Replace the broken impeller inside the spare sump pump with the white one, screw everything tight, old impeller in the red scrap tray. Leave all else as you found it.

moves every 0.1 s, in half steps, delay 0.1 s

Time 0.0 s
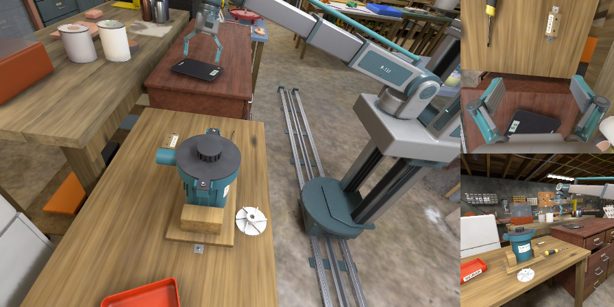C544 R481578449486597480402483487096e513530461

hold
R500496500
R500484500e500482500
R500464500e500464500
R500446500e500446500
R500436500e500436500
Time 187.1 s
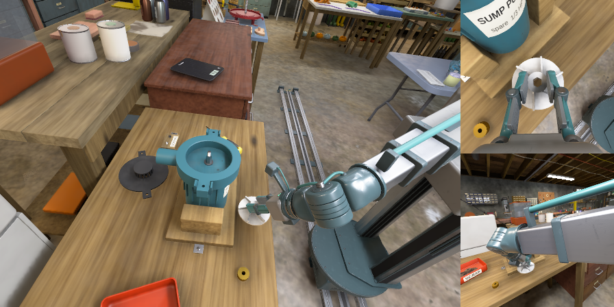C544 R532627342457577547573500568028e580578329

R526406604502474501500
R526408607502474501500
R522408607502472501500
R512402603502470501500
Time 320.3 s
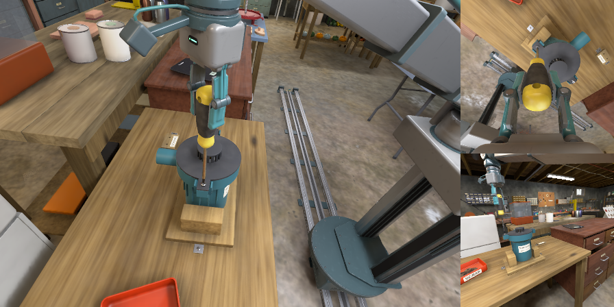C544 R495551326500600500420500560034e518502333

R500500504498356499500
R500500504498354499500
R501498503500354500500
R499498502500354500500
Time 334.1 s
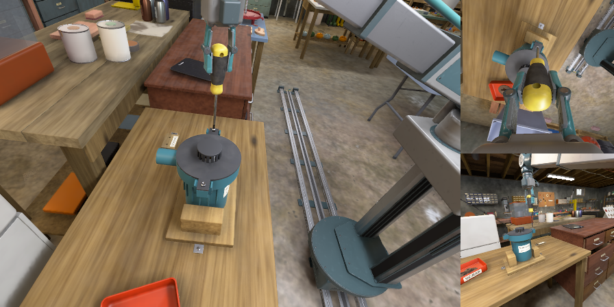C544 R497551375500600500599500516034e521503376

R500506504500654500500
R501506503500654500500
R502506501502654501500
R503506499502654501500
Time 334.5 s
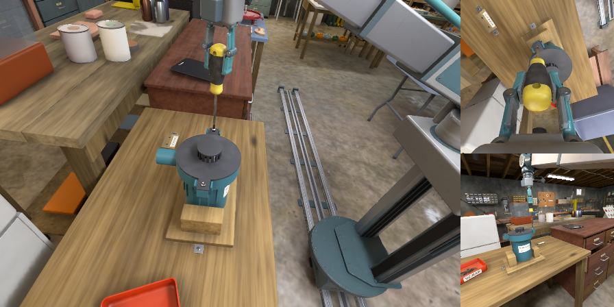C544 R497551375500600500574500433034e521503376

R502506504500654500500
R501506503500654500500
R502506501500654500500
R500506500501654498500
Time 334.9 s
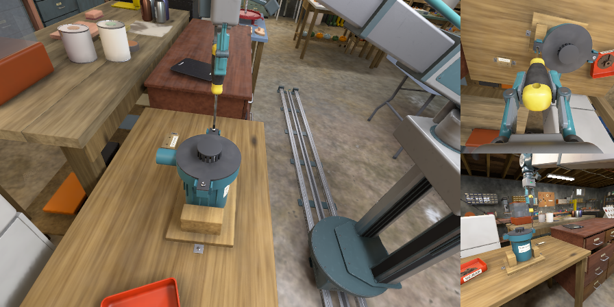C544 R498551375499600500493500400034e521503376

R500506500501654498500
R502506501500654500500
R502506501500654500500
R503506499500654500500
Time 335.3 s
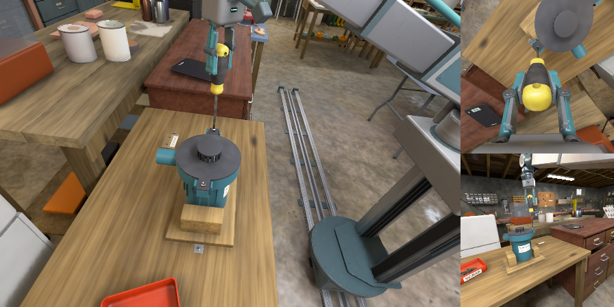C544 R498551375499600500418499443034e522503376

R498506499501654498500
R498506499501652498500
R497506498501652498500
R500506500500654500500
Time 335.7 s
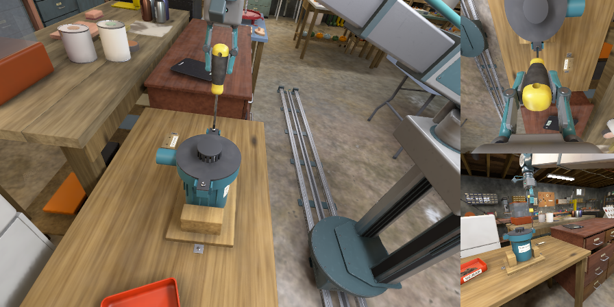C544 R498551375500600500404500528034e521503376

R500506500500654500500
R500504500500646500500
R497496498501604498500
R498490499501548498500
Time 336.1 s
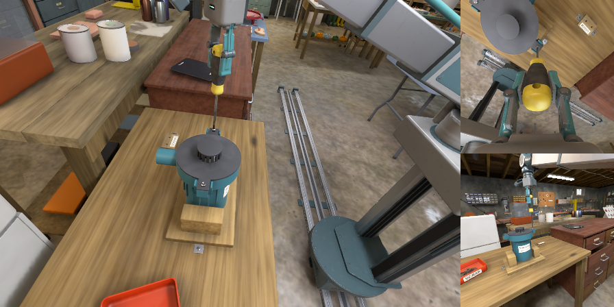C544 R498552375499600500460500592034e521503376

R502488501500472500500
R502490501500412500500
R502496501500372500500
R499500502500358500500
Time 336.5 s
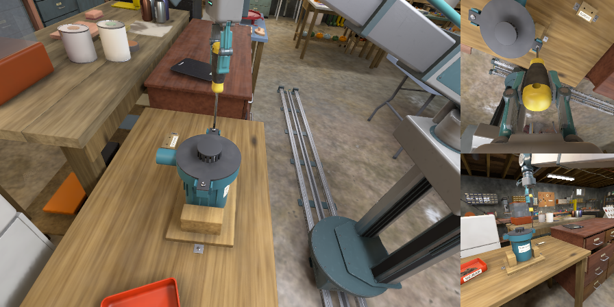C544 R498550375500600500453500588034e521502376

R502500501500356500500
R502500501500356500500
R502500501500354500500
R501500503500354500500
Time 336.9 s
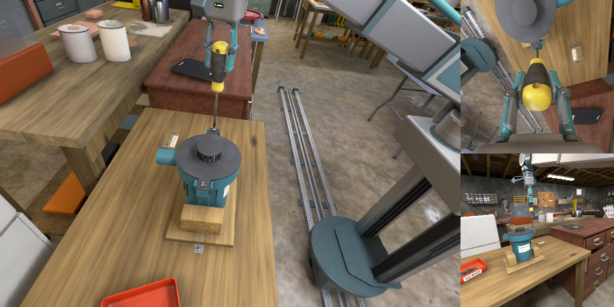C544 R498550375500600500403500525034e521502376

R501500503500354500500
R501498503500354500500
R496498500501354498500
R496500500501354498500
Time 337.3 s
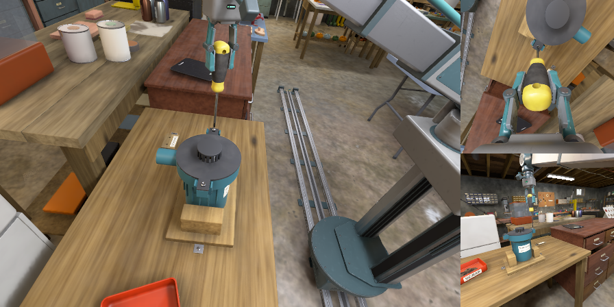C544 R498550375500600500424500435034e521502376

R496500500501354498500
R500500500500354500500
R500498500500354500500
R500500500500354500500
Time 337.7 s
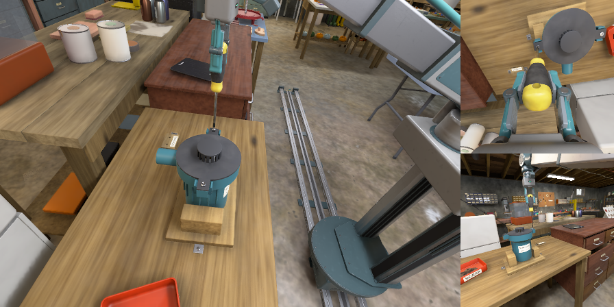C544 R497550375500600500500500400034e521502376

R500500500500354500500
R498500499500352500500
R498498499500352500500
R498498499500354500500
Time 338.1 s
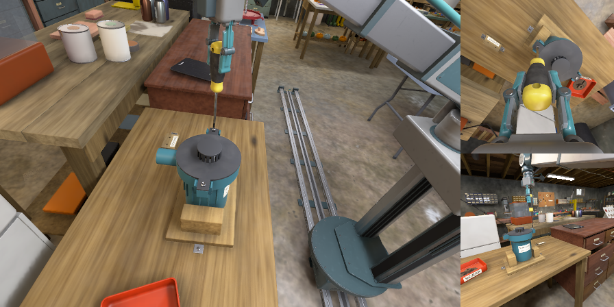C544 R497550375500600500575500434034e521502376

R500500500500354500500
R501502498500362500500
R501508498500402500500
R500512500500446500500
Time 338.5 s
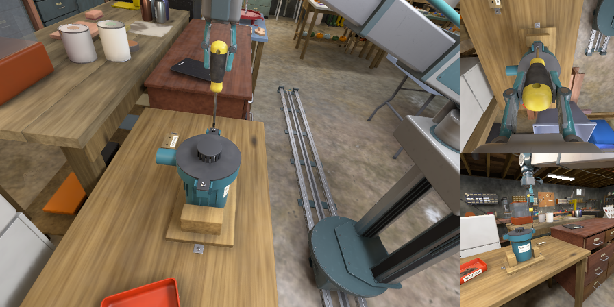C544 R497550375500600500600500503034e521502376

R500512500
hold
hold
hold
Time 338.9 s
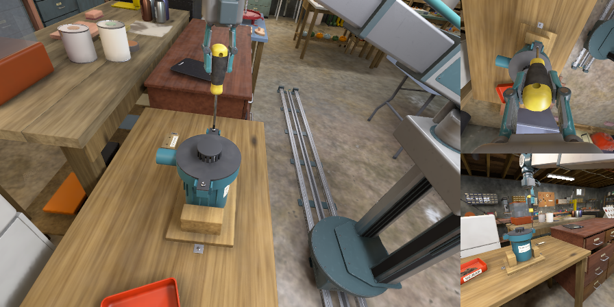C544 R497552375500600500597500526034e521503376

R501504498502550501500
R501506498502596501500
R502506501500634500500
R500506500500644500500
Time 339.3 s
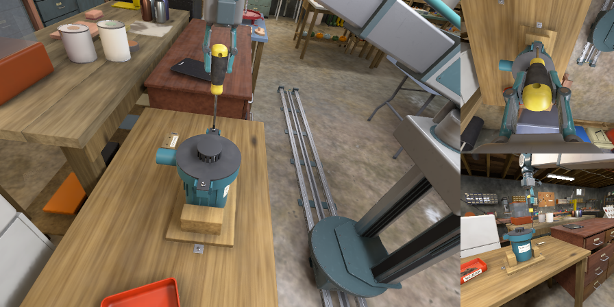C544 R497552375499600500600501495034e521503375

R500506500500648500500
R500506500500648500500
R500506500500650500500
R498506503498650499500
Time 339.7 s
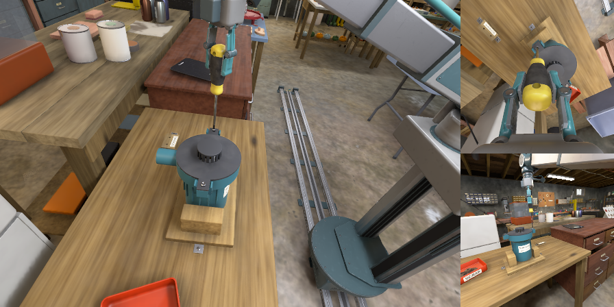C544 R497552375499600501562501422034e521503375

R498506503498648499500
R500506500500648500500
R502506501500648500500
R502506497502650501500
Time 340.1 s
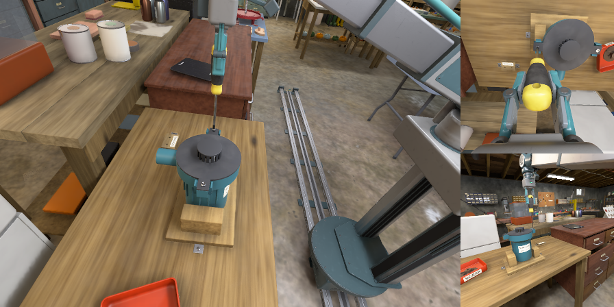C544 R497552375500600500482500402034e521503376

R500506500500650500500
R500506500500648500500
R500506500500648500500
R500506500500648500500
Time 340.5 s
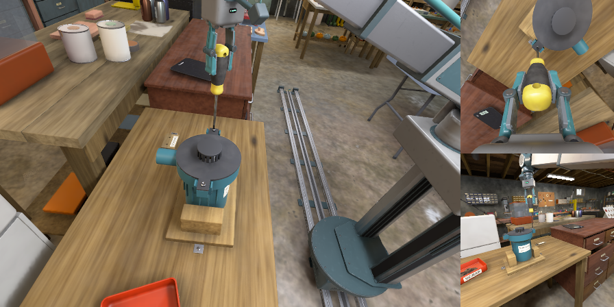C544 R498552375500600500414500449034e521503376

R500506500500650500500
R500506500500650500500
R500506500500648500500
R500506500500648500500
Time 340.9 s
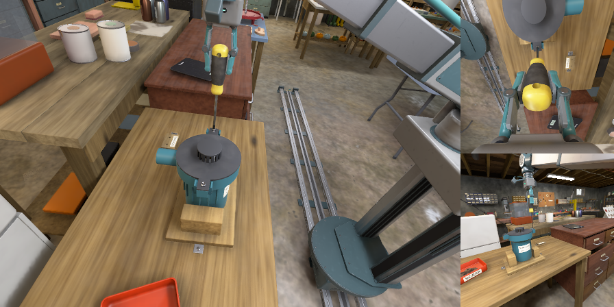C544 R498552375500600500405500532034e521503376

R500506500500648500500
R500504500500642500500
R500498500500602500500
R498492499501548498500
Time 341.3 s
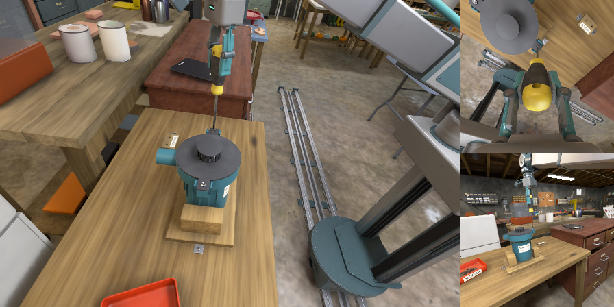C544 R498552375499600500460500592034e521503376

R497490501501472498500
R501492498503412499500
R502496501500374500500
R503500499500360500500
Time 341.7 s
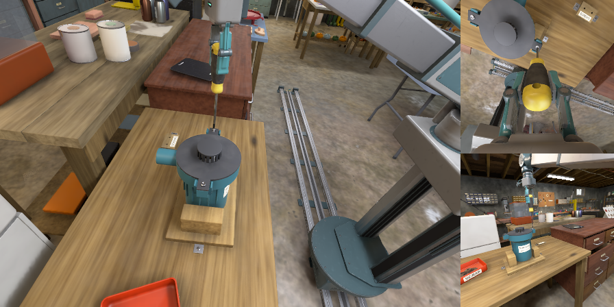C544 R497551375500600501445500583034e521502375

R502500501500354500500
R502500501500354500500
R502500501500354500500
R501498503500354500500
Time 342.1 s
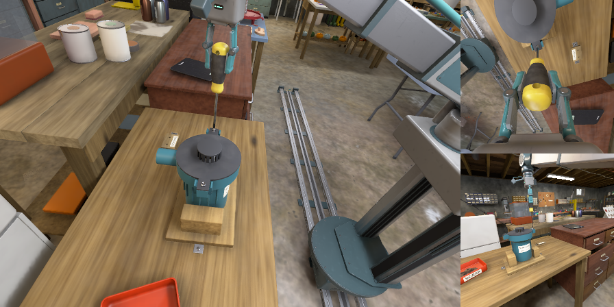C544 R498551375500600500403500525034e522502375

R498498499501354498500
R498498499501354498500
R498500499501354498500
R501500503500354500500
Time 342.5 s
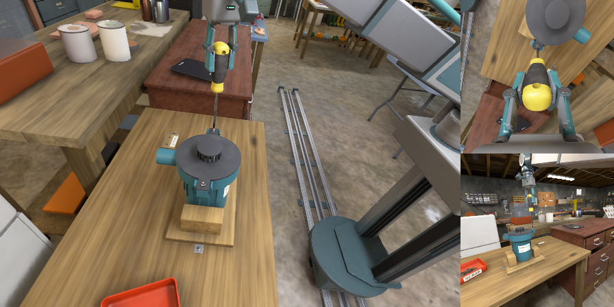C544 R498550375500600501424500435034e521502375

R499500502500354500500
R499500502500354500500
R497500498501354498500
R498500499501354498500
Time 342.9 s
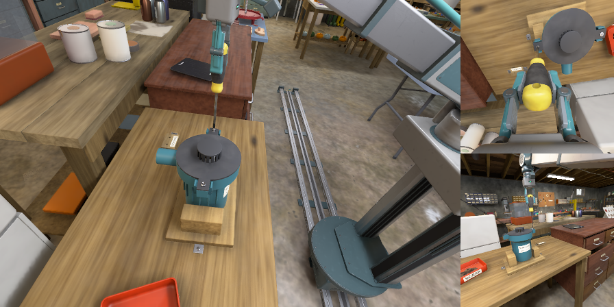C544 R497551375500600500500500400034e521502376

R500498500500354500500
R500498500500352500500
R500500500500352500500
R500500500500354500500
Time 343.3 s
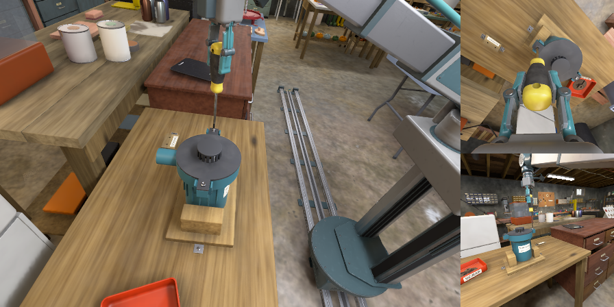C544 R497550375500600500576500434034e521502376

R500500500500354500500
R500500500500362500500
R500506500500402500500
R500514500500448500500
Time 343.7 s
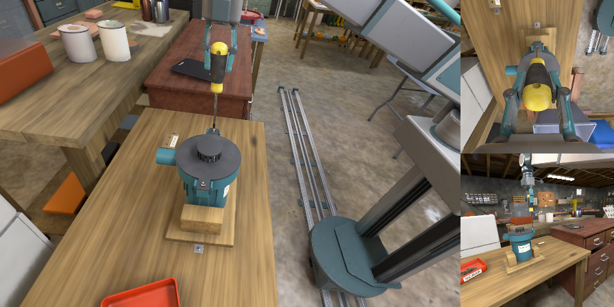C544 R497551375500600500599500512034e521502376

R500512500500482500500
hold
R500506500
hold
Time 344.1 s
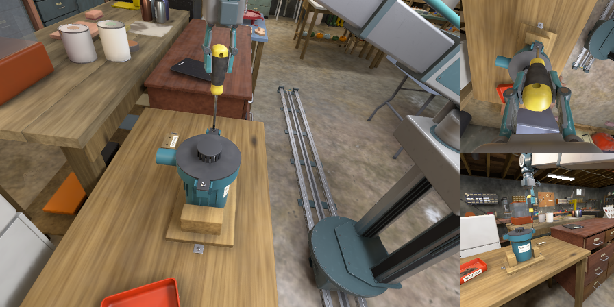C544 R497552375499600500597501526034e521503376

hold
R498506499501548498500
R497506501501596498500
R502506501500634500500
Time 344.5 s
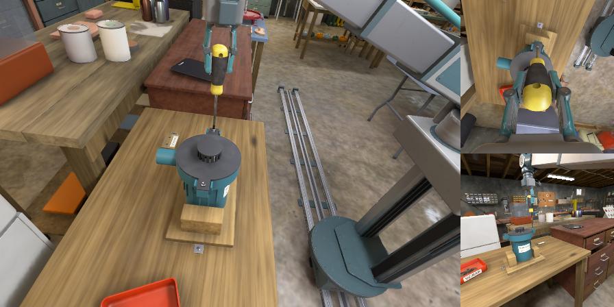C544 R497552375500600500600500505034e521503376

R501506503500644500500
R501506503500648500500
R502506501500648500500
R502506501500648500500
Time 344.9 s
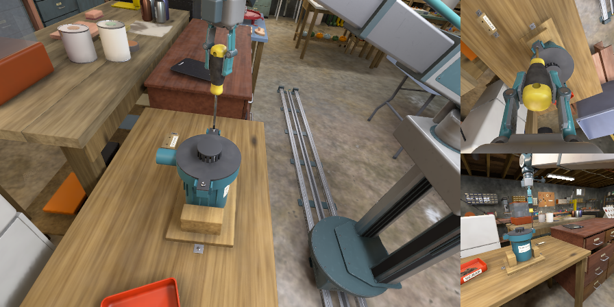C544 R497552375500600500570500429034e521503376

R502506501500648500500
R502506501500650500500
R498506499501650498500
R498506499501650498500
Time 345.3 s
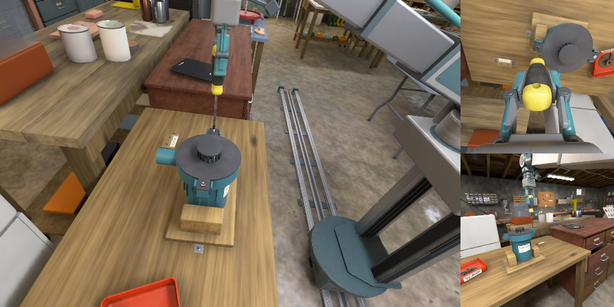C544 R498552375499600500492500400034e522503376

R501506498500648500500
R502506501500648500500
R500506500500648500500
R500506500500650500500
